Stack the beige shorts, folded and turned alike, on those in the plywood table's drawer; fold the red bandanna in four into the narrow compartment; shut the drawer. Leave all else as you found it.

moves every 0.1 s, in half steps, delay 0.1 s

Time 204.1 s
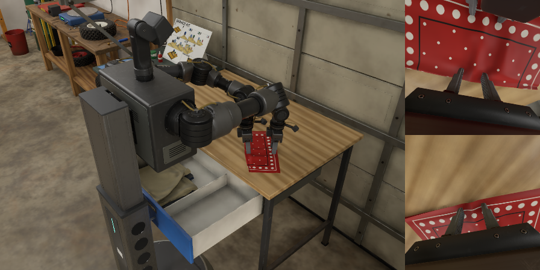C535 R575769603495600501495500400040e559669551 L545769604511599499495500400041e489678633

hold
R501506502500500500496 L500506500500500500497
hold
R500506500500500500496 L500508500500500500496
hold
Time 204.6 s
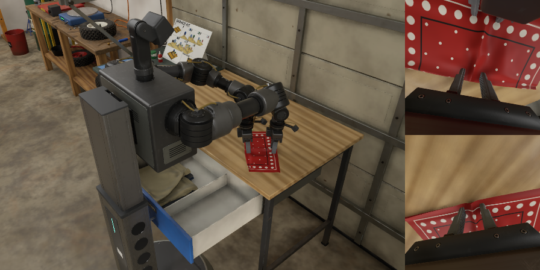C535 R575769603496600500495500400030e559669551 L545769604511599499495500400030e489678633

R500508500501500502497 L500506500500500500496
hold
R500506500498500501496 L501506502500500500496
L501508502
R501506502500500500496 L500508503498500501497
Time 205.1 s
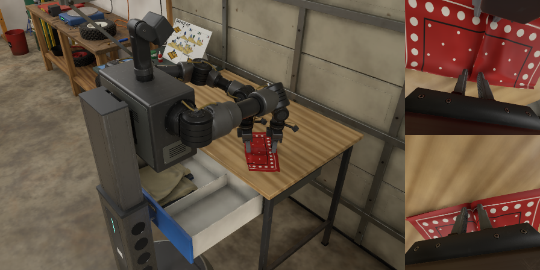C535 R575769603496600500495500400023e559669552 L545769604511599500495500400023e489678633

hold
R500508500501500502497 L498506501500500500496
hold
R500506500500500500497 L500508500
hold
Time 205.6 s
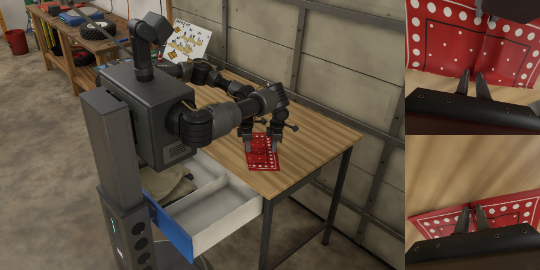C535 R575769603496600501495500400014e559669551 L545769604512599499495500400016e489678633

R500506500500500500497 L500508500500500503496
hold
R502508499500500503497 L500506500500500500495
hold
R500508500500500500495 L498506501500500500495
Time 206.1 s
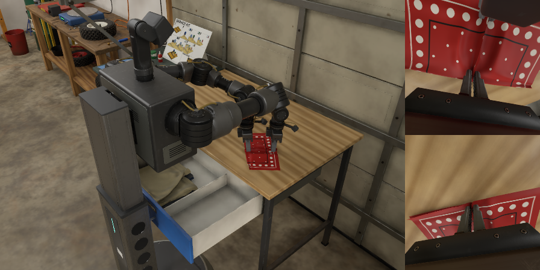C535 R575769603495600501495500400007e559669551 L545769604511599500495500400006e489678633

R500506500 L498508501
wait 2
R500508500
hold
L500506500
hold
R500506500 L500508500
hold
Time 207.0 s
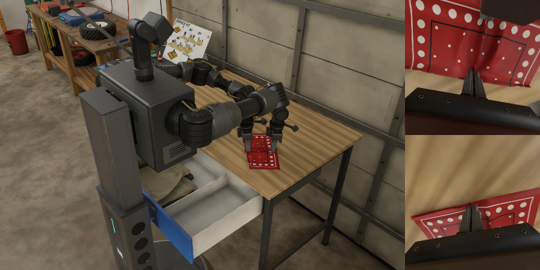C535 R575769603496600501495501400002e559668551 L545769604511599500495500400002e489678633

hold
R500498500 L500498500
R500488500501500502500 L500490500501500502500
R503480500 L501480502503500500500
R502474499504500502500 L500476500
R499472498 L497474500503500500500
R499474498 L497476500
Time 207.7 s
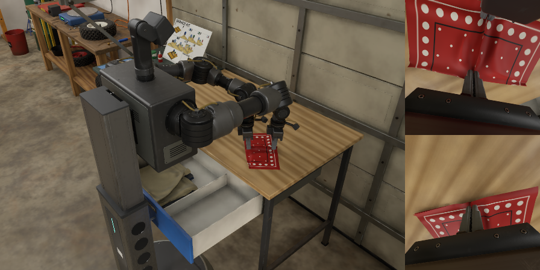C535 R575765602495600503495502400002e562665548 L545765604511599501495502400002e490675633

R500478500501498502500 L500478500503500500500
R500484500 L501484502
L500490500
R500496500
hold
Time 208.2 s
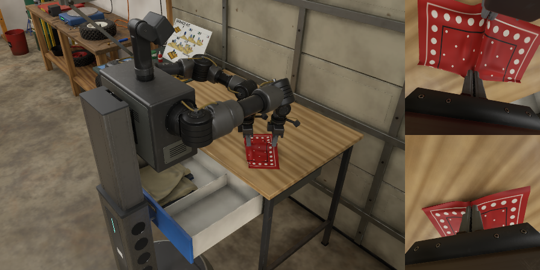C535 R575761602494600503496503400002e563662547 L545761604511599502495503400002e490673633

hold
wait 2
R498490501503500500500 L500490500503500500500
R497478500504500499500 L500478500506500501500
R499462498507502499500 L502462499507500499500e509460493
R498452497509502498500 L500452497508500501500e513446487
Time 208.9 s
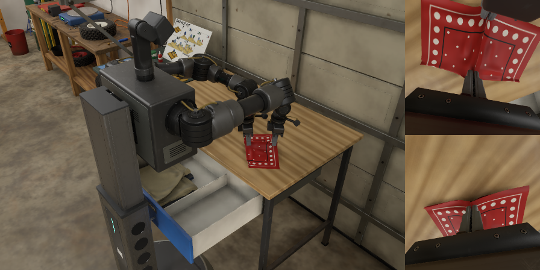C535 R575759603495600505496505400002e565660545 L545759604510599504495505400002e491670632

R497446500510500500500 L500444497510502500500e513432484
R497444500510500500500 L499444498510500500500e510432484
R498440501510500500500 L500440500510500500500e508432484
R499438498510500500500 L500438500508500501500e505426481
R500434500508500501500 L500434500508500501500e503418478
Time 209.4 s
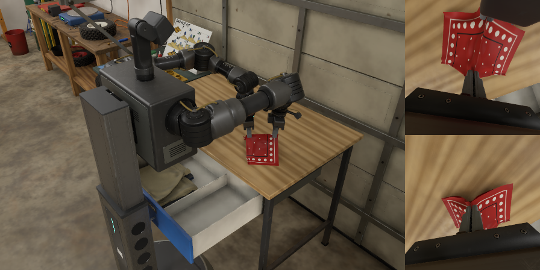C535 R574746603495599513495513401002e570650537 L546746604511599512495513401002e493654629

R500434500507500499500 L500432500507500499500e501422476
R498438501507500499500 L499438498507500499500e498438481
R500446500507500499500 L498448501508500501500e497446480
R500462500508504501500 L498462501508504501500e498456478
R503476498510508500500 L503476500509508498500e500466480
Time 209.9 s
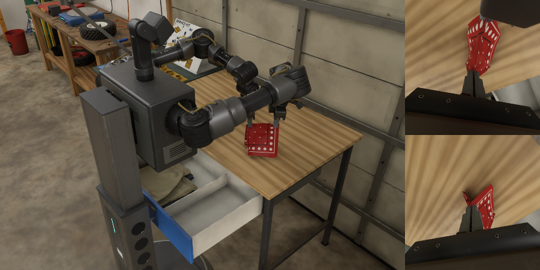C535 R575731603496598519495519402002e572642530 L546731604511598518494519402002e493638624

R503488490509514498500 L504486499509514498500e499476486
R504490486509520498500 L507490499509520498500
R503492485507524499500 L507492499509524498500
R504494479506524498500 L510494500508524497500
R506496475506524498500 L513494500506524498500
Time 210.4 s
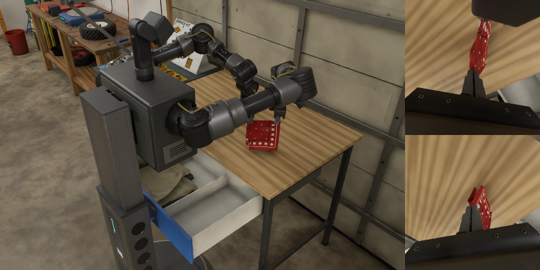C535 R575728600500596526481526405002e575642522 L547728604516596523481526405002e493634621

R506496472508524497500 L513496500506524498500
R508496468509524498500 L514496499509524498500e502502496
R506496469509524498500 L514496499509524498500
R506498472507524499500 L514496499508524497500
R505498473506524498500 L513498500508524497500
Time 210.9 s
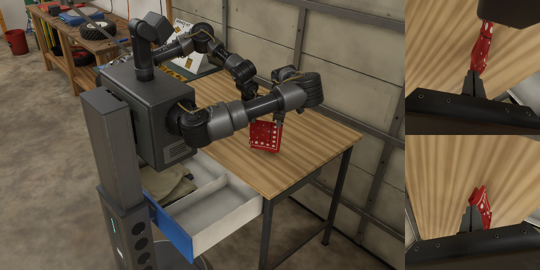C535 R577727593508594532463532413002e579642512 L550727604522594525463532413002e493634620

R504500476506524498500 L513500500506524498500
R503500478505524496500e504494482 L514500499505524496500
R503500478503524498500 L516498498505524496500
R503498478503524498500 L516498498505524496500
R501500476503524498500 L516500498503524498500
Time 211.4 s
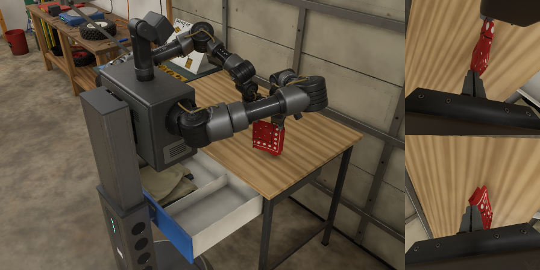C535 R578727587516593533448537423002e580642508 L554727604529593524448537423002e493633621

R503500478505524496500 L518500496502526496500
R501500479505524496500 L518500496505526496500
R501500479503524495500 L518500496505524496500
R500500480502522496500 L518498496505522496500e497510512
R501500482503520498500 L515498496502520496500e498514517
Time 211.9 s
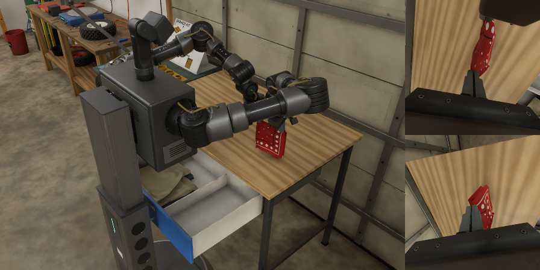C535 R578727582526591532435541436002e580642506 L558727603536591521434541436002e492633622

R500500487502516499500 L512500499502514499500e497510512
R500500490502512499500 L507502499502510499500
hold
L502500499
hold
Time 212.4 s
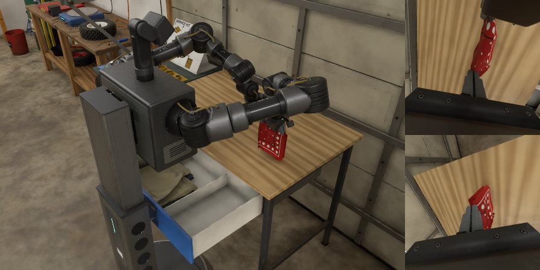C535 R578727579530590531429542444002e580642506 L560727602539590518429542443002e492635624

hold
hold
hold
L500498500500502500500
hold
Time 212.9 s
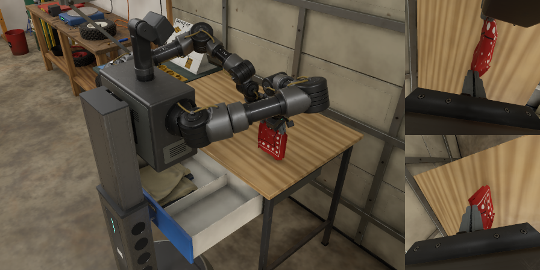C535 R578727579530590531429542443002e580642506 L560727602539590518429542443002e492635624

hold
L497500500
hold
hold
L500500500
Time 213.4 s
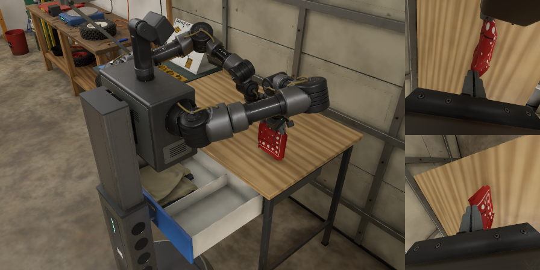C535 R578727579530590531429542443002e580642506 L560727602539590518429542444002e492635624

hold
hold
hold
hold
hold
hold
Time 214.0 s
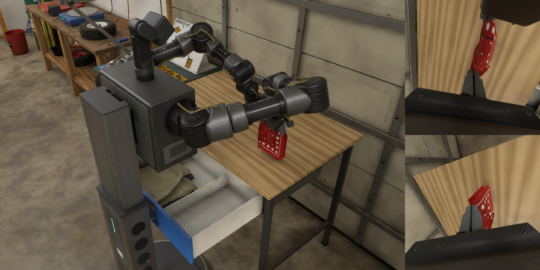C535 R578727579530590531429542443002e580642506 L560727602539590518429542444002e492635624

hold
hold
hold
hold
hold
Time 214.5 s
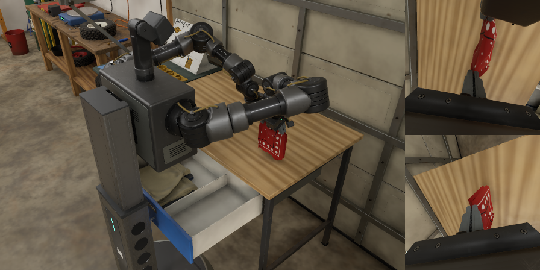C535 R578727579530590531429542443002e580642506 L560727602539590518429542444002e492635624

hold
hold
hold
hold
hold
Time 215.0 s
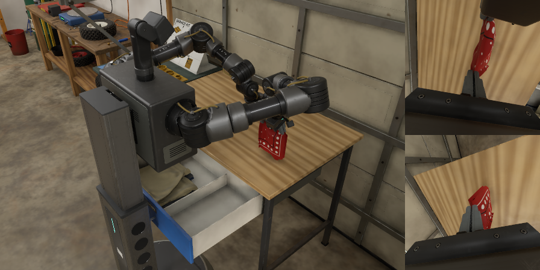C535 R578727579530590531429542443002e580642506 L560727602539590518429542444002e492635624

hold
hold
hold
hold
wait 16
B499500500
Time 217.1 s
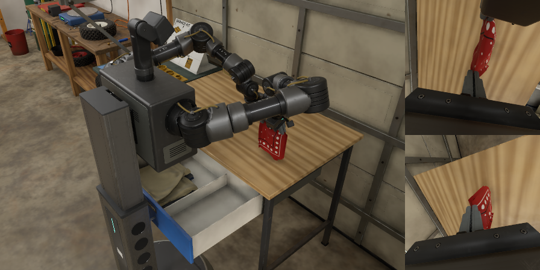C535 R578727579530590531429542443002e580642506 L560727602539590518429542444002e492635624

B491500500
B479500500
B466500500
B456500501
B447500501
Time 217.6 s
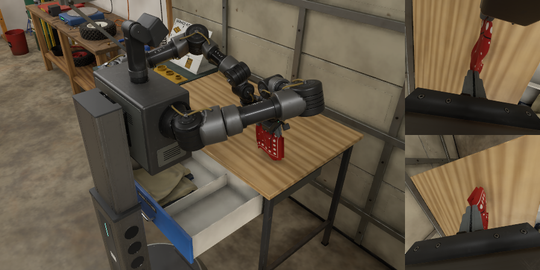C535 R569727572529591531429542443002e570642498 L551727595539590518429542444002e482635616

B439500501
B434500500
R499498498 B433500500
B432500500
B433500501
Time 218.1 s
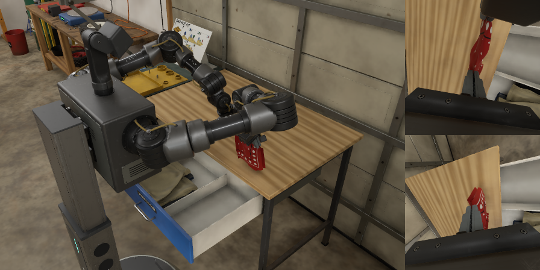C535 R543727551529590531429542443002e544642477 L524727574539590518429542444002e456635595

B438500501
B444500501
B454500500
B464500500
B475500500
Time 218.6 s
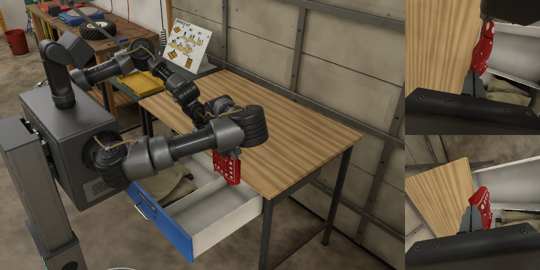C535 R520727533530590531430543443002e523642461 L502727556539590518429543444002e435635578

B487500500
hold
hold
hold
hold
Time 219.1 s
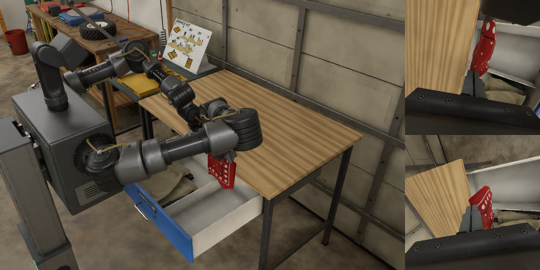C535 R519727532529591531429542443002e521642459 L501727555539590518429542444002e432635576

hold
hold
hold
hold
hold
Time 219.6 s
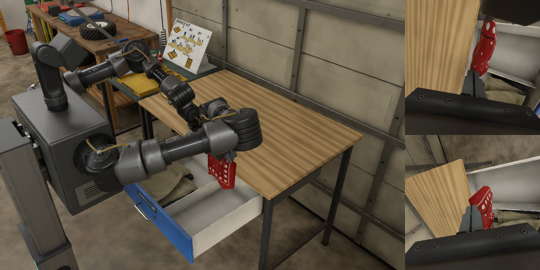C535 R519727532529590531429542443002e521642459 L501727555539590518429542444002e432635576

hold
hold
hold
hold
hold
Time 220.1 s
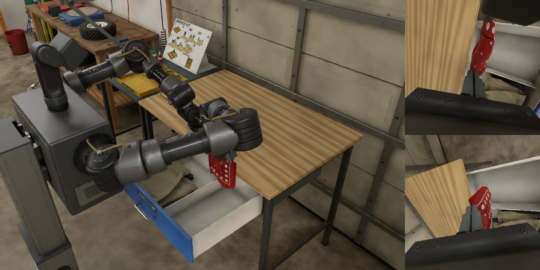C535 R519727532529590531430542443002e521642459 L501727555539590518429542444002e432635576

hold
hold
hold
hold
hold
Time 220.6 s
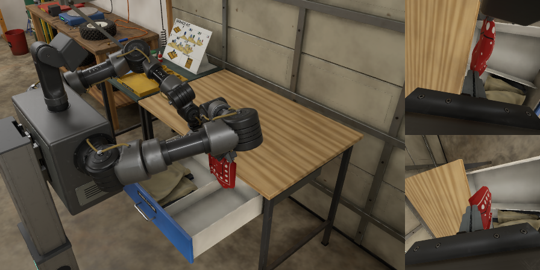C535 R519727532529590531430542443002e521642459 L501727555539590518429542444002e432635576

hold
hold
hold
hold
hold
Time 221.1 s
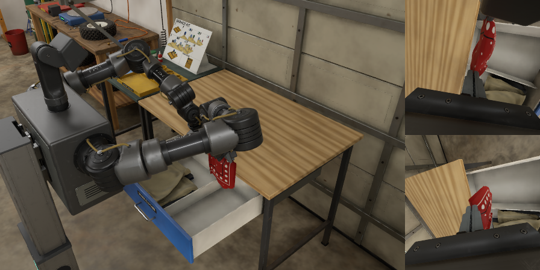C535 R519727532529590531429542443002e521642459 L501727555539590518429542444002e432635576

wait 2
R504506505 L504506505
R509516508 L509516508
R517528515 L515528516
R520536520498500501500 L520536520498500501500
R520542520 L522540521
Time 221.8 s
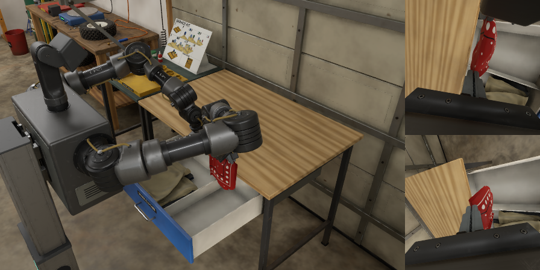C535 R522731534529591531429542443002e521645460 L503731557539590518429542443002e433639577

R520542520 L520542520e508550507
R518542516 L518542516e506552508
R517542515500502500500 L515544516500500500500
R516544513498502501500 L514544514e506546501
R513544513 L513544513498500501500e502554506
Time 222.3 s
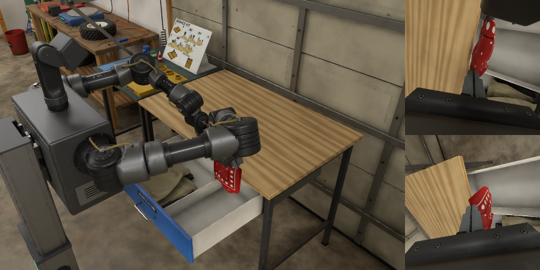C535 R526742539529591529429541443002e521653464 L508742561538591518429541443002e435650577

R511544511498500501500 L511546511497500500500e501552507
R510546510497500500500 L510548510497500500500
R511548507 L509548508497502500500
R508550507497502500500 L509546505496502501500
R507550505497502500500 L509548505
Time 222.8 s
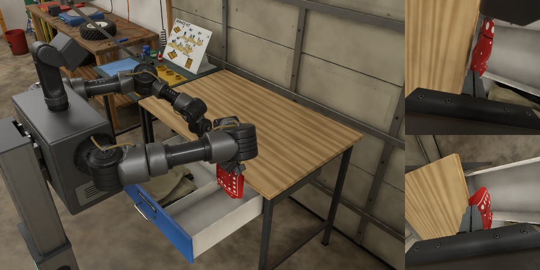C535 R529753541528592527428539443002e520660468 L510753564538591515428539442002e435661578

R507550505496502501500 L507550505497500500500e498550497
R505548503 L502550503497500500500e496550498
R501546502497500500500 L500548503496502501500
R495548497497500500500 L496548498
R491548492496502501500e493528513 L491548492497502500500
